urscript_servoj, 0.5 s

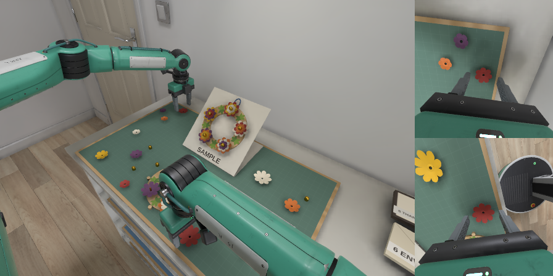R joints 82 37 -97 127 -103 84 4, 413 -104 49, 0 1 -100, -100 5 0, 70. L joints 87 32 -100 49 96 -80 -72, 777 365 49, -1 1 -100, 100 2 -1, 64. Torso joints 609. Base. Camera 266 -315 574, 53 54 -65, 72 -70 1
servoj([1.4244, 0.6417, -1.6925, 2.2192, -1.7942, 1.4702, 0.0717]) # right
rq_move(92) # right
servoj([1.5182, 0.5629, -1.7504, 0.8534, 1.6691, -1.3886, -1.2614]) # left
rq_move(107) # left
set_torso([0.609])
set_base([0.000, 0.000, 0.0000])

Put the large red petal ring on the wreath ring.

servoj([1.4138, 0.6387, -1.6993, 2.2101, -1.8069, 1.4642, 0.0679]) # right
rq_move(99) # right
set_base([0.000, 0.000, 0.0002])
